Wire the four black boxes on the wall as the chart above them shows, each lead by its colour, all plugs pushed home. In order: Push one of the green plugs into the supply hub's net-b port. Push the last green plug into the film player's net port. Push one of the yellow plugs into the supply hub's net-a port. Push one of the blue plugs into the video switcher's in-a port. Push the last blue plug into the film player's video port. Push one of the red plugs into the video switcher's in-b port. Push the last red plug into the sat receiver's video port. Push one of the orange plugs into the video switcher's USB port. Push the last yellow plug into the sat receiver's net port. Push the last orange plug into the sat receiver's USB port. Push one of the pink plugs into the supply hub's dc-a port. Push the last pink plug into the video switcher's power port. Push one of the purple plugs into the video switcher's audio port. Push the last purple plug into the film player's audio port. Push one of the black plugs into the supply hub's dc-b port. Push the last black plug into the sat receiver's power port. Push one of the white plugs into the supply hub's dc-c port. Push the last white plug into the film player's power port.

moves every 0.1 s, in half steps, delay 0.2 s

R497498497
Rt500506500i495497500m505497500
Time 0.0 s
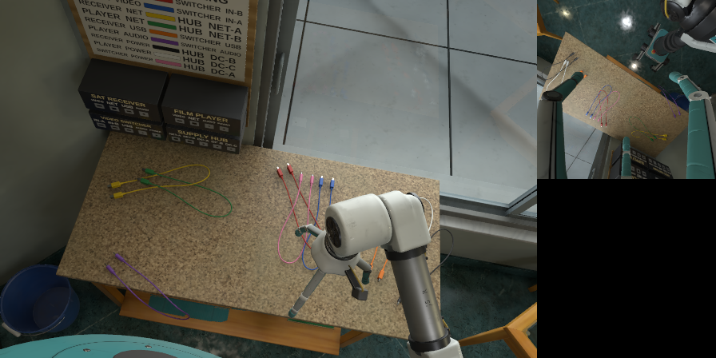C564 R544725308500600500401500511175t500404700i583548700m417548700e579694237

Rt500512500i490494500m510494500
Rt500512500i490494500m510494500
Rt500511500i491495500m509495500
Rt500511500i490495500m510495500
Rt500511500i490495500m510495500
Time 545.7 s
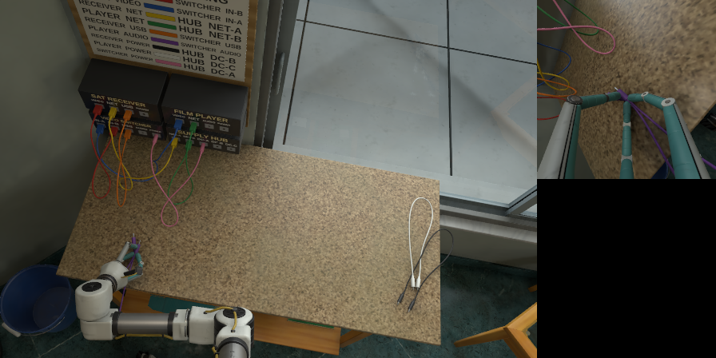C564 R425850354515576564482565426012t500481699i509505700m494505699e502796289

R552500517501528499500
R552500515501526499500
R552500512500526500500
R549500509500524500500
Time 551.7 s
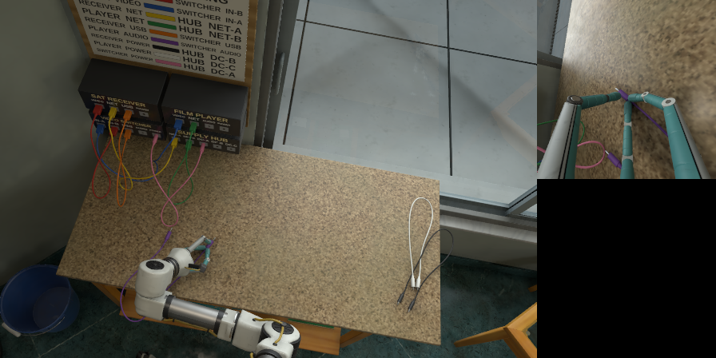C564 R479849360541575552454566440011t500482699i509505700m495506699e529795281

R480446495500494500500t500501500m493501501
R457442494500488500500m493501501
R436446490501480499500
R413456486501474499500m498500500
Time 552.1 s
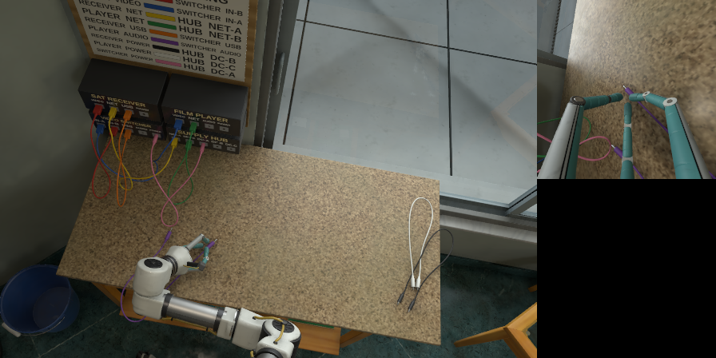C564 R477842360540575553455566440014t500485699i511507700m491508699e529794282

R399468484503468500500
R393484484503466500500
R396500484503466500500
R413516486501472499500
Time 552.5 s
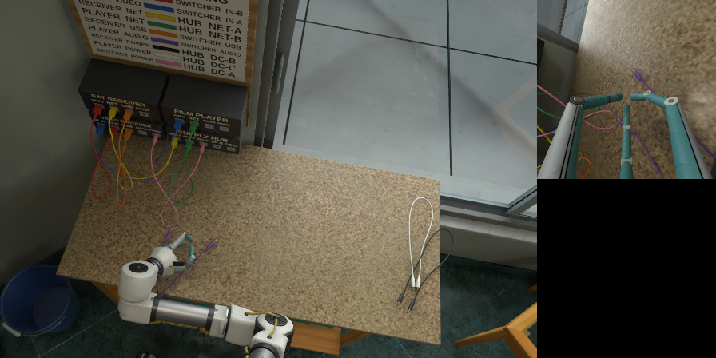C564 R464834358532575558464567434017t500485699i512508700m487508699e524793286

R433528490501480499500
R459532495501488499500
R477530495501492501500
R491518498
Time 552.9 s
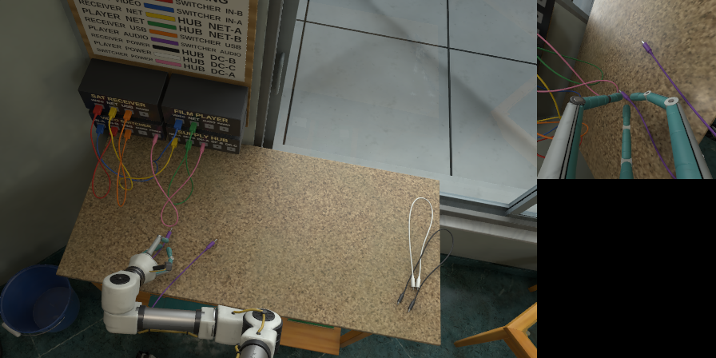C564 R447836356522574564477568430017t500485699i512508700m487508699e518794288

hold
R499502499500500500500
hold
hold
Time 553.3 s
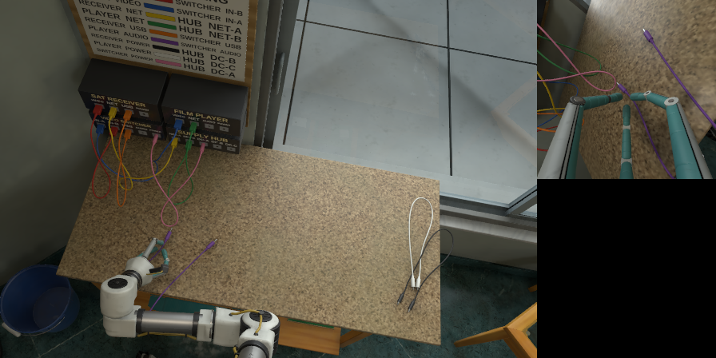C564 R444840356519573565479568430017t500485699i512508700m487508699e517795287

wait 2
R499502504
R501506511500502500500
R504512522500506500500
R504516531500508500500
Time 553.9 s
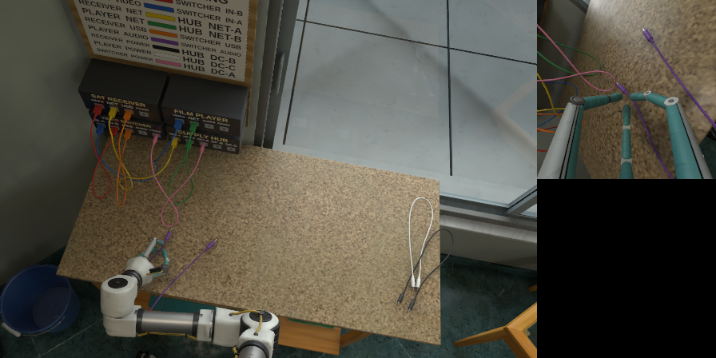C564 R444841356519573565479568430017t500485699i512508700m487508699e517795287

R504520534501508499500
R503520532501506499500
R503522524
R504520517500502500500
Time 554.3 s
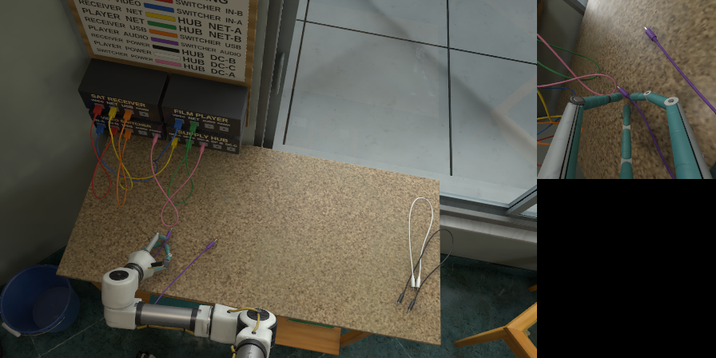C564 R446844361523573564476568431017t500485699i512508700m487508699e516795288

R502520510
R500518506
R500514503
R499510501
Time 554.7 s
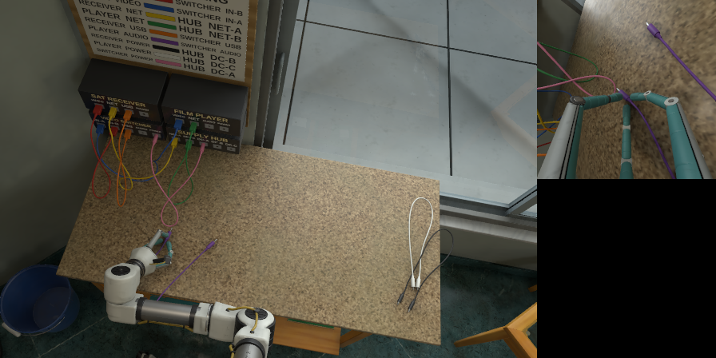C564 R446848365524573564475568431017t500485699i512508700m487508699e514794289

hold
hold
Ri501501500
hold
Ri501502500m499501501
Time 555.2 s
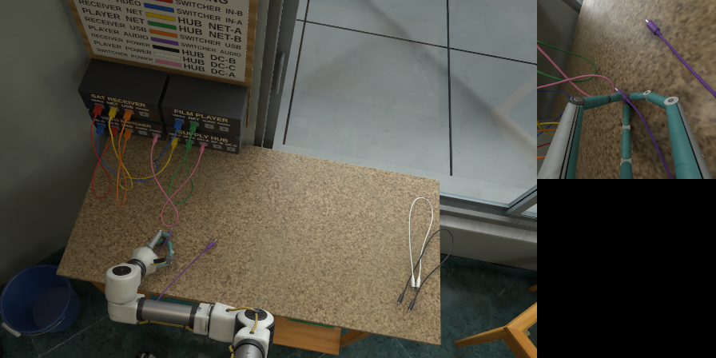C564 R446850365523573564475568431016t500485699i513506699m488506699e514795288

Ri486494497m513493497
Ri483492496m517492496
hold
Ri489497497m511497497
Ri489500497m511500497
hold
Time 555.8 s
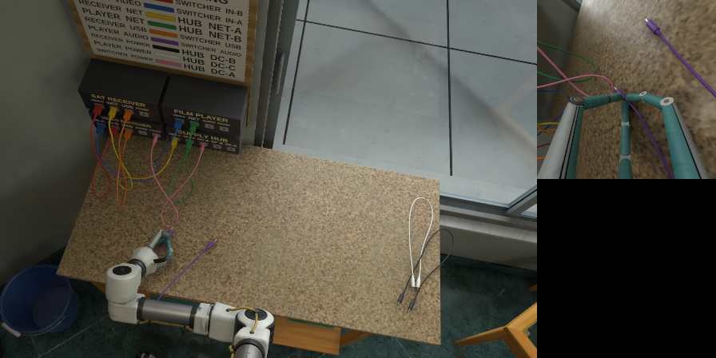C564 R446850365523573564475568431006t500485699i507501699m493500699e514795288

hold
Ri489498496m511498496
hold
hold
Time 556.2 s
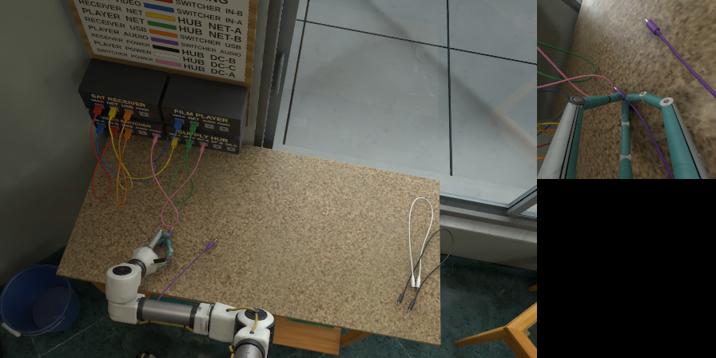C564 R446850365523573564475568431006t500485699i507502699m493501699e514795288

R499494499
R497488497
R497476494
R495466490
R494454489
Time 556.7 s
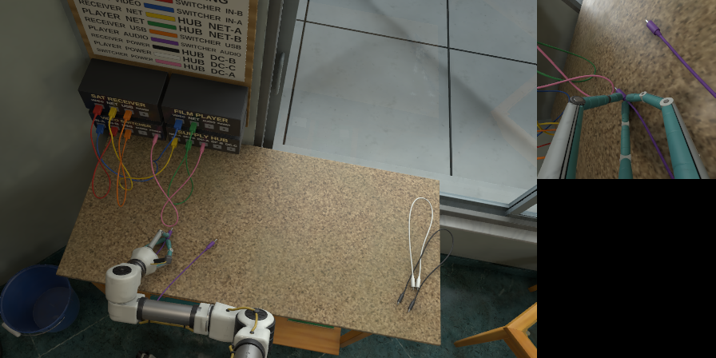C564 R446850365523573564475568431006t500485699i507502699m493501699e514795288

R494448486
R492452488
R494464489
R495478493
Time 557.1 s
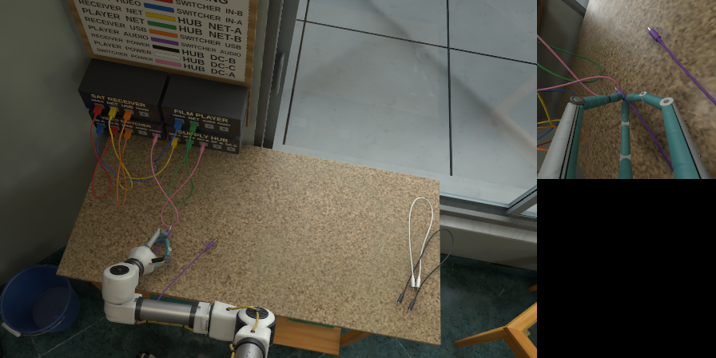C564 R446843364523573564475568431006t500485699i507502699m493501699e515794289

hold
hold
R499498499
hold
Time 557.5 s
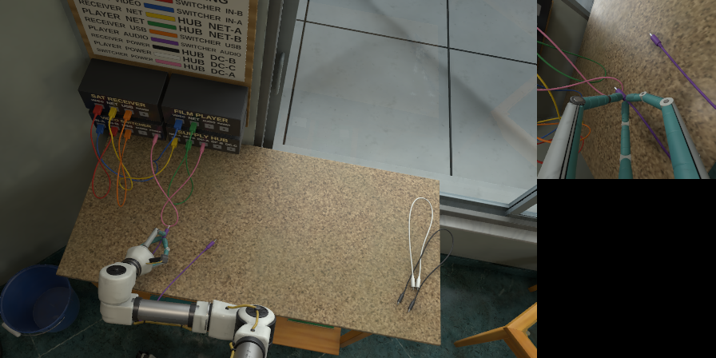C564 R445838362523573564475568431006t500485699i507502699m493501699e514793290

R497496500
R493482505501500501500
R485460513504498504500
R476432524505496507500e497478527
R468408533506494511500e493470537
R462392539508494512500
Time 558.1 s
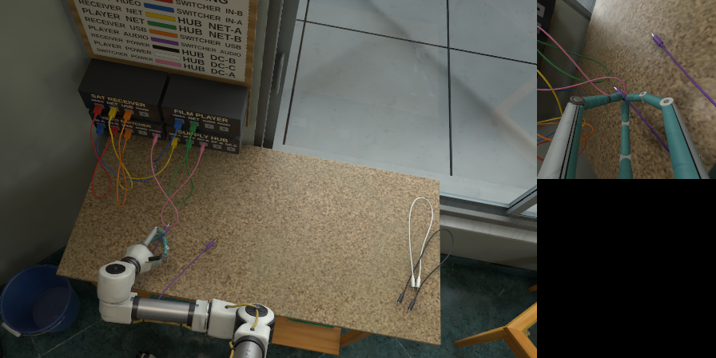C564 R445836363523573565475568432006t500485699i507502699m493501699e514793291

R458386543508494515500
R455390546508492515500
R450402552509492517500
R441430562512490519500
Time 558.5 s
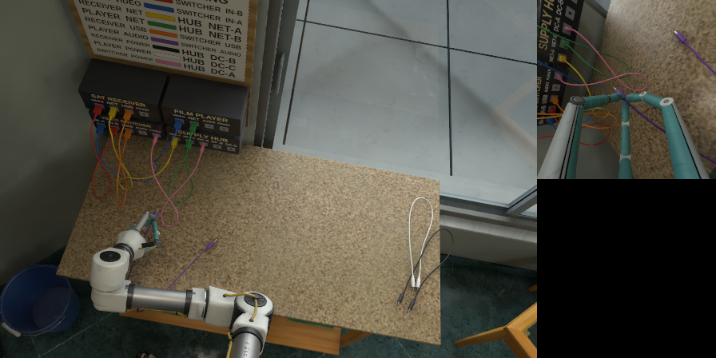C564 R438819370515572568472569433006t500485699i507502699m493501699e512787298

R436458574514488521500
R440484584514488521500
R452502586511490518500
R471512585508494512500
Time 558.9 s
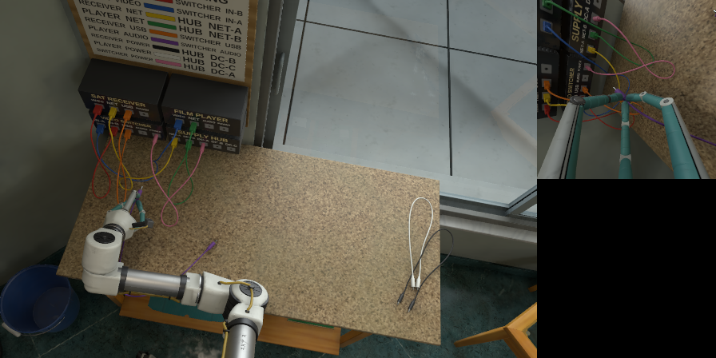C564 R427805381503568573468570436006t500485699i507502699m493501699e508782303

R487514580505496507500
R499514564
R504510547
R501506525
